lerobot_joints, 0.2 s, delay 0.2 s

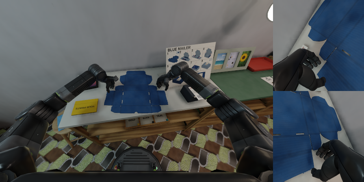R joints 59 36 -56 80 63 -72 -12, 562 -203 853, -10 -20 -97, 70 69 -21, 40, tips 15 19 124, 21 74 125, 4 74 125, -12 75 122, -27 77 109. L joints 57 37 -57 88 47 -78 27, 548 202 852, -19 12 -98, -95 23 21, 40, tips 15 -19 124, 21 -74 125, 4 -74 125, -12 -75 122, -28 -77 109. Torso joints 298. Base. Head 0 48. Camera 89 0 1384, 64 0 -77, 0 -100 0
{"right_j1.pos": 59.4, "right_j2.pos": 35.7, "right_j3.pos": -56.0, "right_j4.pos": 79.8, "right_j5.pos": 62.8, "right_j6.pos": -72.3, "right_j7.pos": -12.1, "right_grip.pos": 41, "right_thumb_x.pos": 14.6, "right_thumb_y.pos": 19.4, "right_thumb_z.pos": 124.1, "right_index_x.pos": 20.9, "right_index_y.pos": 74.0, "right_index_z.pos": 125.0, "right_middle_x.pos": 4.1, "right_middle_y.pos": 74.2, "right_middle_z.pos": 125.1, "right_ring_x.pos": -12.4, "right_ring_y.pos": 75.0, "right_ring_z.pos": 121.8, "right_little_x.pos": -27.5, "right_little_y.pos": 77.2, "right_little_z.pos": 109.2, "left_j1.pos": 57.4, "left_j2.pos": 36.6, "left_j3.pos": -57.3, "left_j4.pos": 88.5, "left_j5.pos": 47.3, "left_j6.pos": -77.9, "left_j7.pos": 27.2, "left_grip.pos": 42, "left_thumb_x.pos": 14.6, "left_thumb_y.pos": -19.2, "left_thumb_z.pos": 123.9, "left_index_x.pos": 20.9, "left_index_y.pos": -74.3, "left_index_z.pos": 125.0, "left_middle_x.pos": 4.2, "left_middle_y.pos": -73.9, "left_middle_z.pos": 125.0, "left_ring_x.pos": -12.4, "left_ring_y.pos": -75.2, "left_ring_z.pos": 121.7, "left_little_x.pos": -27.5, "left_little_y.pos": -77.2, "left_little_z.pos": 109.2, "t1.pos": 298.1, "forward.pos": 0.0, "left.pos": 0.0, "turn_left.pos": 0.0, "pan.pos": 0.1, "tilt.pos": 48.1}

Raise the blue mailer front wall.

{"right_j1.pos": 55.7, "right_j2.pos": 38.4, "right_j3.pos": -56.1, "right_j4.pos": 86.0, "right_j5.pos": 61.1, "right_j6.pos": -71.2, "right_j7.pos": -8.8, "right_grip.pos": 42, "right_thumb_x.pos": 14.8, "right_thumb_y.pos": 19.0, "right_thumb_z.pos": 124.2, "right_index_x.pos": 20.9, "right_index_y.pos": 74.1, "right_index_z.pos": 125.0, "right_middle_x.pos": 4.1, "right_middle_y.pos": 74.4, "right_middle_z.pos": 125.1, "right_ring_x.pos": -12.4, "right_ring_y.pos": 74.8, "right_ring_z.pos": 121.7, "right_little_x.pos": -27.4, "right_little_y.pos": 77.1, "right_little_z.pos": 109.2, "left_j1.pos": 54.2, "left_j2.pos": 38.0, "left_j3.pos": -57.8, "left_j4.pos": 94.1, "left_j5.pos": 45.0, "left_j6.pos": -78.3, "left_j7.pos": 31.1, "left_grip.pos": 42, "left_thumb_x.pos": 14.8, "left_thumb_y.pos": -18.9, "left_thumb_z.pos": 124.0, "left_index_x.pos": 20.9, "left_index_y.pos": -74.3, "left_index_z.pos": 125.0, "left_middle_x.pos": 4.1, "left_middle_y.pos": -74.1, "left_middle_z.pos": 125.1, "left_ring_x.pos": -12.4, "left_ring_y.pos": -75.0, "left_ring_z.pos": 121.7, "left_little_x.pos": -27.5, "left_little_y.pos": -77.0, "left_little_z.pos": 109.2, "t1.pos": 298.0, "forward.pos": 0.0, "left.pos": 0.0, "turn_left.pos": 0.0, "pan.pos": 0.2, "tilt.pos": 48.0}
